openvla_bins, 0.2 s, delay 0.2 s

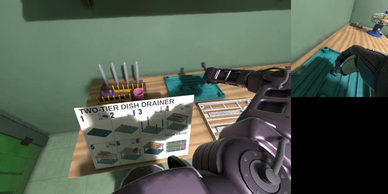R 413 -115 722, -7 14 99, 98 -16 9, 9, tips 12 28 104, 20 48 105, 5 50 105, -9 36 47, -18 35 43. Base. Camera 565, 0 -62 -78

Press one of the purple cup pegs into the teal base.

128 131 131 128 128 128 0 128 128 128 128 128 128 128 128 128 128 128 128 128 128 128 128 128 128
